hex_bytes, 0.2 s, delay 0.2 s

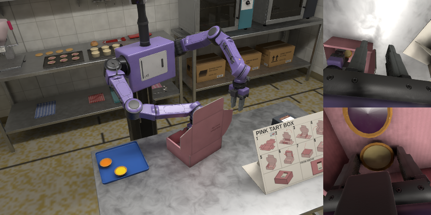R 136 975 1168, 0 100 0, -81 0 -59, 77. L 354 759 1163, 0 100 0, 59 0 -81, 38. Base. Camera 1838, -4 54 84, 100 7 0

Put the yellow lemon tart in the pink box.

80581D6257FF80083A2EE800800800800800800983800800800
